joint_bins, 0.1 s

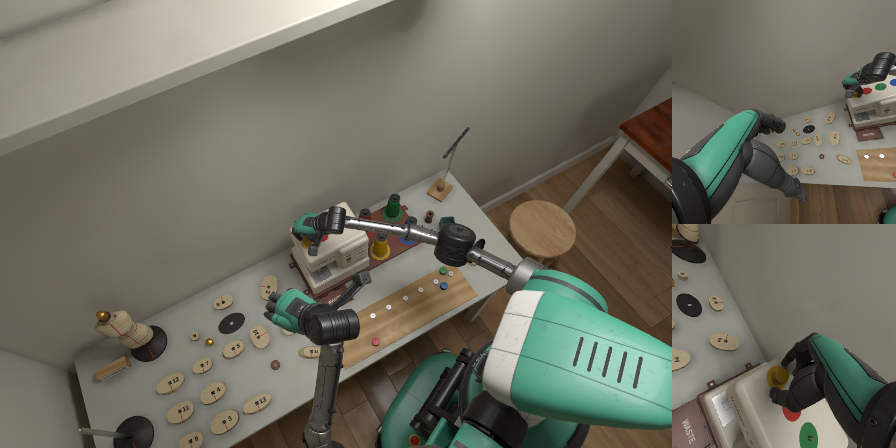R joints 78 7 -58 45 44 -64 23, 710 -54 251, 0 0 -100, 99 17 0, 23, tips 15 20 124, 15 73 125, 6 43 70, -10 41 60, -22 40 55. L joints 110 43 -50 94 75 -115 43, 463 206 617, 0 0 -100, -100 0 0, 96, tips 15 12 123, 21 -106 124, 4 -106 125, -13 -107 122, -28 -104 102. Torso joints 298. Base. Camera 218 357 1507, 32 -36 -88, -79 -61 -4

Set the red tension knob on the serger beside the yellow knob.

129 129 129 131 128 125 129 65 128 128 128 128 128 128 128 128 128 128 128 128 128 128 128 128 128 128 128 128 128 128 255 128 128 128 128 128 128 128 128 128 128 128 128 128 128 128 128 128 128 128
